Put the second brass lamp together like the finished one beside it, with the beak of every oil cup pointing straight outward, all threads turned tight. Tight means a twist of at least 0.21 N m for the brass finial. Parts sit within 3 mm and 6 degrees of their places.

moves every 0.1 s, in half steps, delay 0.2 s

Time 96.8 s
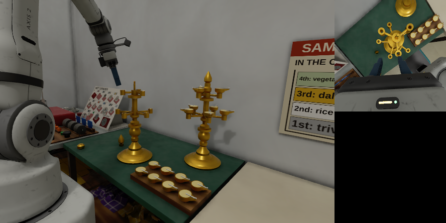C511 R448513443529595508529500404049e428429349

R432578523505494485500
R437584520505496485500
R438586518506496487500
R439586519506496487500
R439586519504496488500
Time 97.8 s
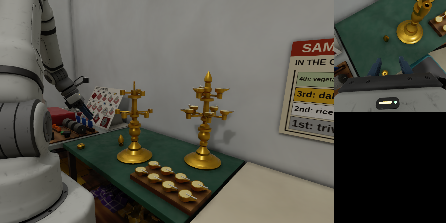C511 R413554455552583520537500407051e409441378

R450568515504496491500
R464552511503496493500
R475534509504498495500
R488516503
R496504500
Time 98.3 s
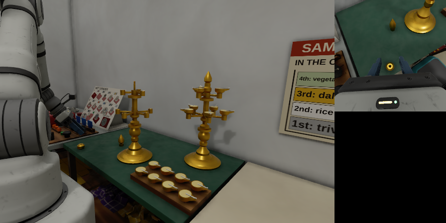C511 R400572459559577525539500408051e394454391

hold
hold
R500514500
R500530500
R501546502
R501554502
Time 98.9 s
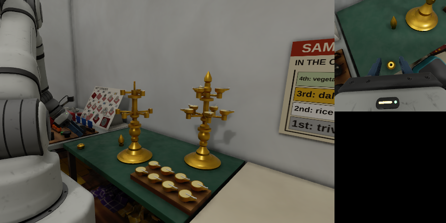C511 R399574459559577526540500408051e392457393

R500552500
R499542498
R500530500
R500522500
R500514500
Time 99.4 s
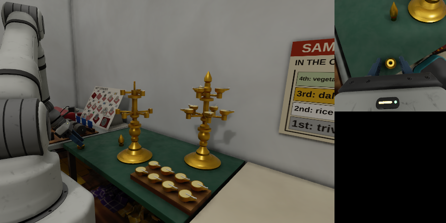C511 R399586459559576526539500408051e389464399

hold
hold
R500498500500500500471
hold
hold
hold
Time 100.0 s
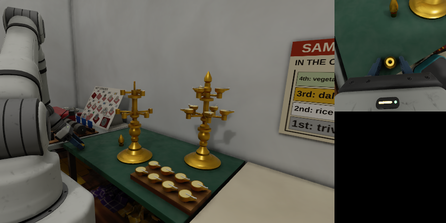C511 R399590459559577526539500408051e388466401

hold
hold
hold
hold
R503480501
R506458499
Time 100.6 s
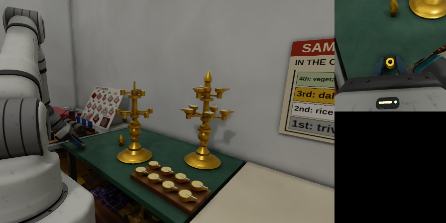C511 R399590459559577526539500408033e388466401

R517434497
R529418494
R545408493
R557406490
R562406490
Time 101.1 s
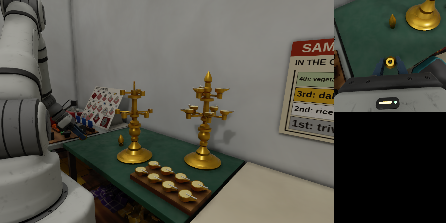C511 R404575458559577526540501408033e393458395

R565408490499498498500
R565408490
R566408489
R566408489
R566408489
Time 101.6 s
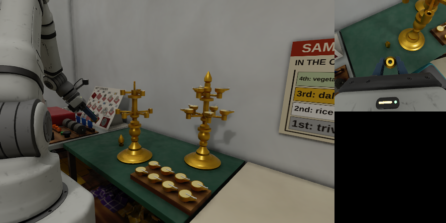C511 R420551456559577526541500409033e408442380

R566410489
R568412488
R570412487
R570414484500498500500
R573416481
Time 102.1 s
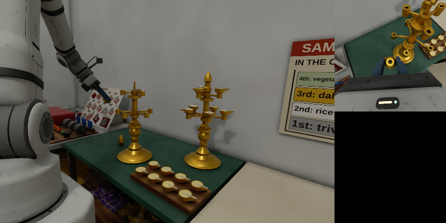C511 R438528453559577526541500409033e419433363

R576418478
R578424475
R576432471502500499500
R568448469
R559464473
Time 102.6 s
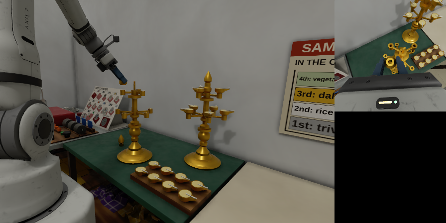C511 R458507447558577527542500409033e426429346

R542484481
R525498487
R510502494
hold
R500500500
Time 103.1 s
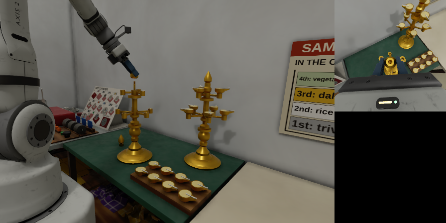C511 R469501441559576527542500409033e427428338

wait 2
R498502501
R498506501
R500508500
R500508500
R500508500
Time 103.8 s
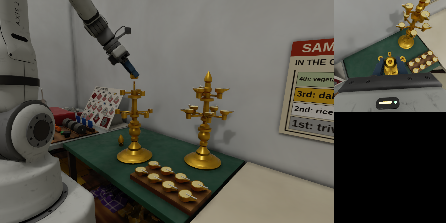C511 R469502441559576527542500409033e428428338

R500510500
R500510500
R500508500
R500508500
R500508500
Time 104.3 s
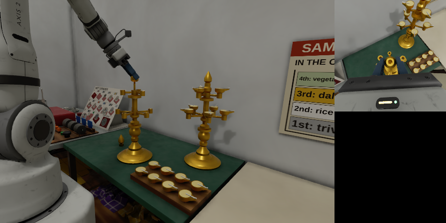C511 R469505442559576527542500409033e428428339

hold
hold
hold
R499510498
R499522498
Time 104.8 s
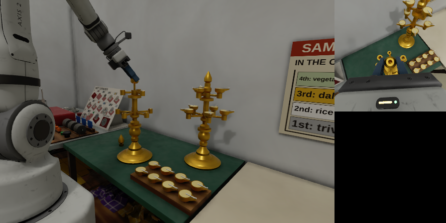C511 R470506442559576527542500409033e428428340

R500528500
R500524500
R500518500
R500514500
hold
